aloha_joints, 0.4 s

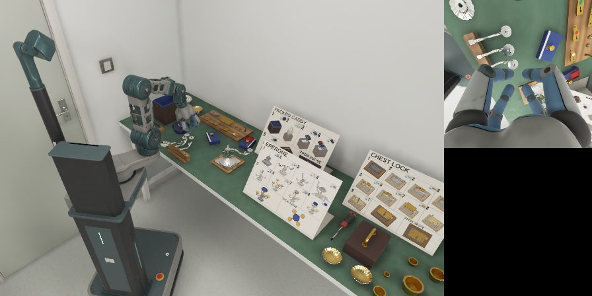R joints 47 -27 -8 131 11 45 68, 446 -274 978, 14 -19 -97, -12 -98 17, 30, tips 0 -24 157, 25 0 157, 0 24 157, -24 0 158. Torso joints 582. Base. Camera -1013 -677 2001, 78 12 -62, 15 -99 0
[0.825, -0.468, -0.133, 2.282, 0.184, 0.787, 1.180, 0.19, 0.000, -0.024, 0.157, 0.025, 0.000, 0.157, 0.000, 0.024, 0.157, -0.024, 0.000, 0.158, 0.582, 0.000, 0.000, 0.000]

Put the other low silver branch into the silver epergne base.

[0.764, -0.512, 0.064, 2.233, -0.011, 0.908, 1.220, 0.18, 0.000, -0.024, 0.158, 0.024, 0.000, 0.157, 0.000, 0.024, 0.157, -0.025, 0.000, 0.158, 0.582, 0.000, 0.000, 0.000]
